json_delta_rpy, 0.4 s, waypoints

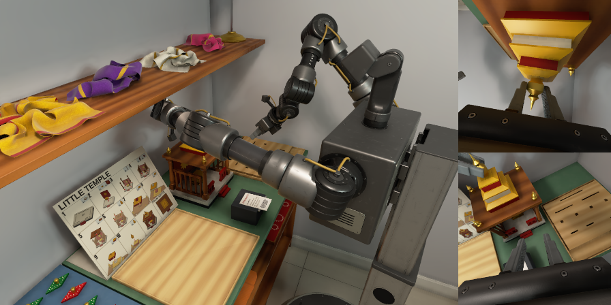R 488 -95 309, 64 -4 -77, -6 -100 0, 34. L 720 0 321, -6 -82 -58, 100 -7 0, 29. Base. Camera -88 866 884, 51 -69 -51, -80 -60 0

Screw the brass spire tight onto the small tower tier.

{"right": {"position": {"x": -0.1, "y": 0.3, "z": 0.0}}, "left": {"position": {"x": -0.3, "y": 0.3, "z": -0.2}, "rotation": {"roll": 0.0, "pitch": 0.0, "yaw": 1.8}, "grip": 0.40}}
